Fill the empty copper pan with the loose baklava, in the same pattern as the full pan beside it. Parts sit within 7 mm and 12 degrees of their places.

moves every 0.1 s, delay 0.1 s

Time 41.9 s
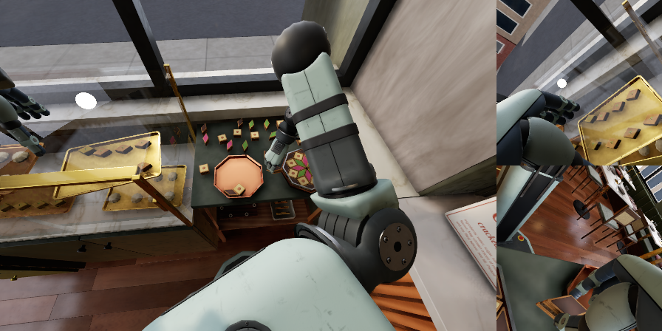C558 R522642328500600500442500419011t513521605i513553605m505537558r491535551e521542322 L411560300500600500550500414081t513510603i518411604m503411605r489410602e413513212 E470558

R472499477500481500500
R472499477500481500500
R473501478500481500500t501505499i500497499e476496481
R475502479500481500500e485493484
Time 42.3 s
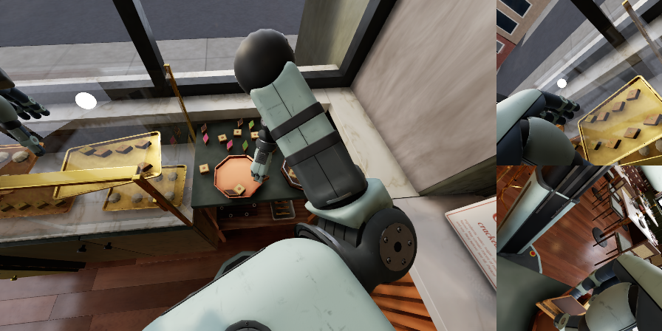C558 R510642319500600500466500406011t513521605i513553605m505537558r491535551e507541314 L411560300500600500550500414081t513510603i518411604m503411605r489410602e413513212 E470558

R479504482500481500500e489495487
R484506486500482500500e489499490
R489506491500485500500e491502494
R493504495500489501500e494502496
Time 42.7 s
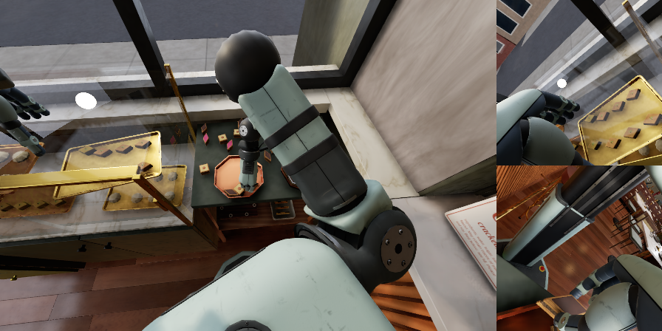C558 R502645312500600500493500400011t513521604i513554605m505537558r491535551e501540308 L411560300500600500550500414081t513510603i518411604m503411605r489410602e413513212 E470558

R498502497e498501499
hold
R501499499500500500500
hold
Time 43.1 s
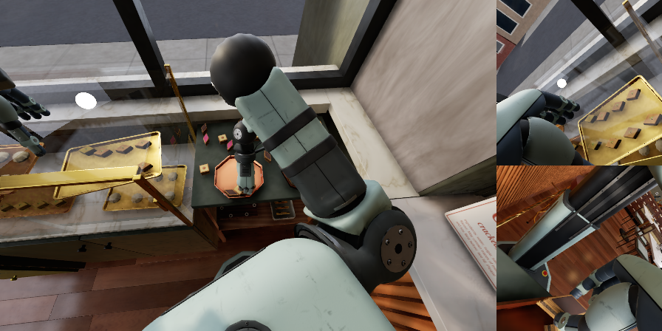C558 R501646311500600500500500400011t513521604i513554605m505537558r491535551e499540307 L411560300501600500550500414081t513510603i518411604m503411605r489410602e413513212 E470558

R501500499
R501501499501499501500
R501503499501497502500e503500503
R501506500500497502500
